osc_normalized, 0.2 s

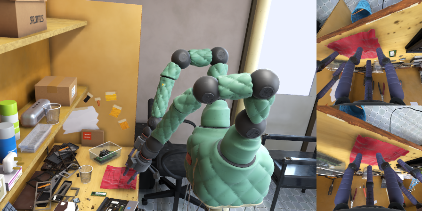R 447 -128 57, 45 14 -88, -67 70 -23, 40. L 468 -18 58, 39 -26 -88, 11 97 -23, 40. Camera 593 1061 829, -20 -92 -35, -98 18 8

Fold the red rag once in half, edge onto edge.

[-0.011, -0.005, -0.094, 0.000, -0.008, -0.015, 0.22, -0.025, -0.033, -0.096, 0.000, 0.000, -0.007, 0.22]
